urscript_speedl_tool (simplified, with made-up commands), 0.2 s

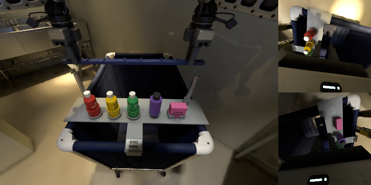R 204 203 420, 0 100 0, -2 0 -100, 23. L -255 202 427, 0 100 0, 2 0 100, 23. Base. Head 0 42. Camera 486, 0 67 74, 100 0 0

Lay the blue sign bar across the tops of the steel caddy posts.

right: speedl(in_tool([0.046, 0.019, 0.046, 0.01, -0.01, 0.06]), a=5)
right: rq_move(255)
left: speedl(in_tool([-0.041, -0.006, 0.043, 0.00, 0.00, 0.00]), a=5)
left: rq_move(255)
set_base([0.000, 0.000, 0.00])
set_head([0.00, 0.00])
